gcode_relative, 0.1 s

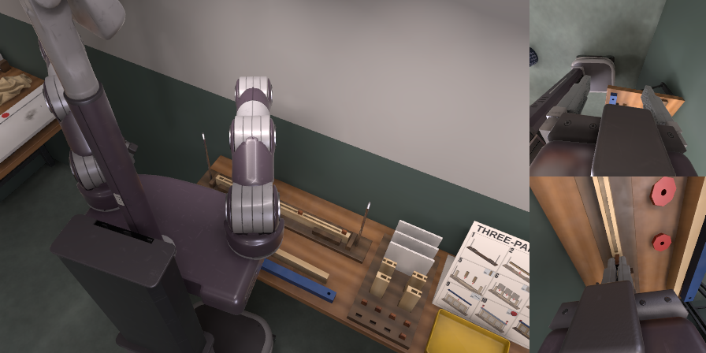R 421 -55 90, 0 0 -100, -99 17 0, 7. L 271 374 203, -1 -1 -100, 99 -17 -1, 94. Base. Camera -400 -393 1276, 58 22 -78, 34 -94 -2

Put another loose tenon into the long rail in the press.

T1 G91 G1 X0.4 Y-0.4 Z-2.7 A0.0 B0.0 C0.0 S0.0
